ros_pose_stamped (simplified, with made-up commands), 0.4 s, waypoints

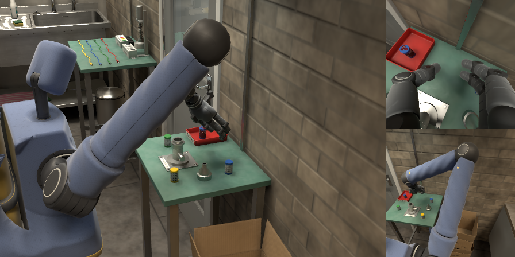R 696 40 997, 59 13 -80, 28 -96 5, 46, tips 0 -35 176, 15 33 178, -15 33 178. Camera -115 -1372 1789, 40 81 -43, 90 -45 1
pose: {position: {x: 0.6960, y: 0.0398, z: 0.9971}, orientation: {x: -0.938, y: -0.143, z: -0.315, w: 0.019}}
gripper: {position: 0.0458}
thumb: {thumb_x: 0.0000, thumb_y: -0.0349, thumb_z: 0.1763}
index: {index_x: 0.0152, index_y: 0.0334, index_z: 0.1776}
middle: {middle_x: -0.0152, middle_y: 0.0335, middle_z: 0.1784}

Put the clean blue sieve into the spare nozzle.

pose: {position: {x: 0.6777, y: -0.0842, z: 0.9749}, orientation: {x: -0.952, y: -0.058, z: -0.302, w: 0.003}}
gripper: {position: 0.0456}
thumb: {thumb_x: 0.0000, thumb_y: -0.0348, thumb_z: 0.1759}
index: {index_x: 0.0152, index_y: 0.0334, index_z: 0.1775}
middle: {middle_x: -0.0152, middle_y: 0.0342, middle_z: 0.1780}
